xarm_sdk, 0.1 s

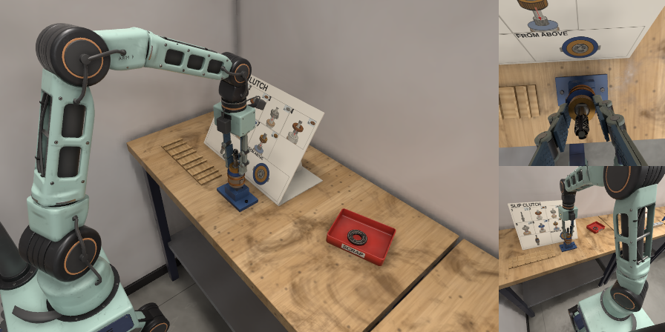R 499 82 127, 0 0 -100, 22 -98 0, 38. Base. Camera 63 -564 722, 47 63 -61, 80 -60 0
arm.set_servo_cartesian([498.7, 81.9, 127.2, -179.8, -0.1, 12.6])
arm.set_gripper_position(233)
base.move(0.0, 0.0, 0.0)

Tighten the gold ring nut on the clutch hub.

arm.set_servo_cartesian([498.7, 81.9, 127.1, -179.8, -0.1, 11.7])
arm.set_gripper_position(311)
base.move(-0.1, 0.0, 0.0)
